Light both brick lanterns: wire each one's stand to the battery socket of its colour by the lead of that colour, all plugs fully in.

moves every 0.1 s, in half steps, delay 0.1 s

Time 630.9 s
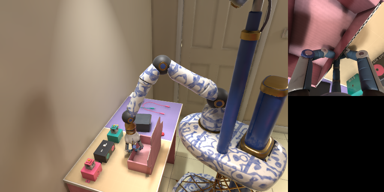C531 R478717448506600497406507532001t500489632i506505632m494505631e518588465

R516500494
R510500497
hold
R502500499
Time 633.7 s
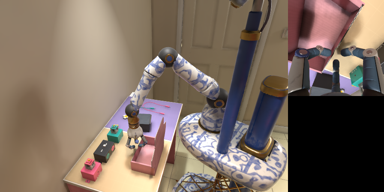C531 R481704448504600498407505537027t500479633i518511633m482511633e525578464

R505416540504534507500
R504422551505542509500
R505436559506550508500
R507452564506554508500
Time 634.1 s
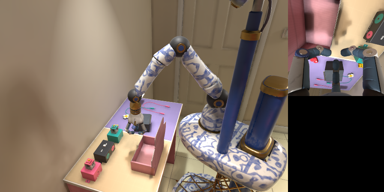C531 R482687458498600501421498561027t500479633i518511633m482511633e538566465

R507462567508556506500
R508476569505556503500
R510486570504558502500
R512494573503558500500
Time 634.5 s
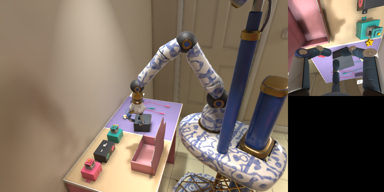C531 R483680473496600507454492589027t500479633i518511633m482511633e545561464

R514496572503558500500
R512498571503558500500
R512496573503558500500
R512496573504558499500
